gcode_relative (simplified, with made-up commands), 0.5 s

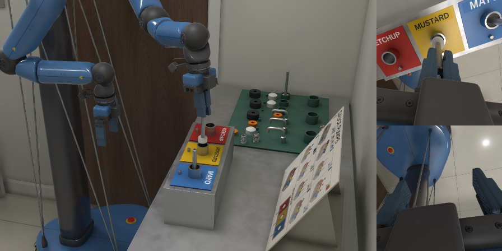R 162 -215 92, 0 0 -100, -1 -100 0, 94. L 513 -308 270, 15 -8 -99, -48 -88 0, 11. Base. Camera 784 -1599 925, -21 86 -47, 97 24 1

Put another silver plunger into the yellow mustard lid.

T2 G91 G1 X1.0 Y-0.5 Z-42.3 A0.0 B0.0 C0.0 S0.0
